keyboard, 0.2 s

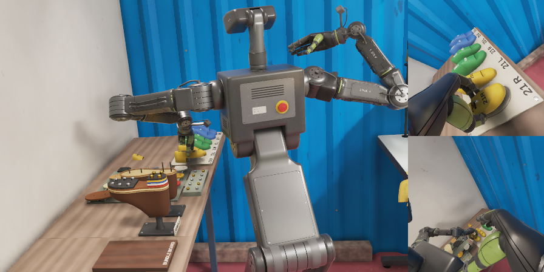R 354 209 1759, -87 40 -29, -35 -8 93, 96, tips 15 -12 123, 21 106 124, 4 106 125, -13 107 122, -28 104 102. L -130 644 1931, -13 99 3, -10 2 -99, 37, tips 15 -20 124, 24 -73 125, 6 -71 125, -10 -42 56, -22 -42 51. Base. Camera 694, -3 29 96, 100 9 0

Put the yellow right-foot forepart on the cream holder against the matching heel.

R> d1 L> f5 x15
